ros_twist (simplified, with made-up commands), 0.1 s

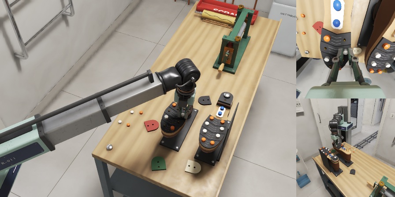R 757 407 196, 0 0 -100, 99 -13 1, 13. Base. Camera 740 -410 1210, -10 65 -75, 99 13 -1

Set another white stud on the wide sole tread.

twist: {linear: {x: 0.000, y: 0.000, z: 0.000}, angular: {x: 0.00, y: 0.00, z: 0.00}}
gripper: {position: 0.029}
cmd_vel: {linear: {x: 0.000, y: 0.000}, angular: {z: 0.00}}
